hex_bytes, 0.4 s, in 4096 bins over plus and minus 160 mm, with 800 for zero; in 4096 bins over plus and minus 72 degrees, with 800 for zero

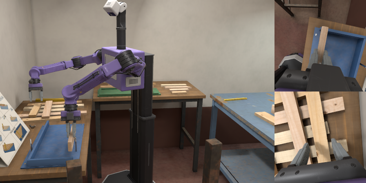R -752 623 1957, 6 95 -31, -98 0 -18, 66. L -329 591 1274, 4 95 -32, -99 0 -13, 17. Base. Camera 1530, 0 27 96, 100 -1 0

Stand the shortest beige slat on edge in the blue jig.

80C8028DC8008008004BF7907F7999800800800E72800800800
